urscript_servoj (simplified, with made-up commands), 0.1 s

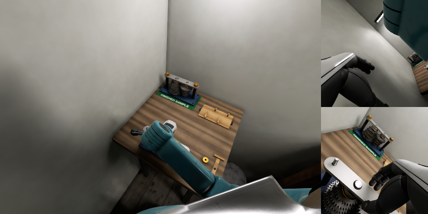R joints 7 0 -34 106 -34 -101 72, 388 -131 133, 1 1 -100, 69 -72 0, 35, tips 15 22 125, 24 72 125, 6 72 126. L joints -29 25 110 144 134 -98 -19, 129 362 487, 49 -23 -84, -73 42 -54, 96, tips 15 12 123, 21 -106 124, 4 -106 125. Torso joints 495. Base. Head -16 50. Camera 96 -21 708, 62 -18 -76, -27 -96 0
right: servoj([0.1202, -0.0051, -0.5959, 1.8457, -0.5912, -1.7574, 1.2484])
right: rq_move(162)
right: set_thumb([0.015, 0.022, 0.125])
right: set_index([0.024, 0.072, 0.125])
right: set_middle([0.006, 0.072, 0.126])
left: servoj([-0.5082, 0.4362, 1.9249, 2.5097, 2.3363, -1.7036, -0.3360])
left: rq_move(0)
left: set_thumb([0.015, 0.012, 0.123])
left: set_index([0.021, -0.106, 0.124])
left: set_middle([0.004, -0.106, 0.125])
set_torso([0.495])
set_base([0.000, 0.000, 0.0000])
set_head([-0.2777, 0.8684])

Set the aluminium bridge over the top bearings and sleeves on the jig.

right: servoj([0.0859, 0.0975, -0.5842, 2.0299, -0.5155, -1.8050, 1.1491])
right: rq_move(141)
right: set_thumb([0.015, 0.017, 0.125])
right: set_index([0.024, 0.077, 0.125])
right: set_middle([0.006, 0.077, 0.126])
left: servoj([-0.5092, 0.4371, 1.9289, 2.5119, 2.3397, -1.7026, -0.3334])
set_base([0.000, 0.000, -0.0001])
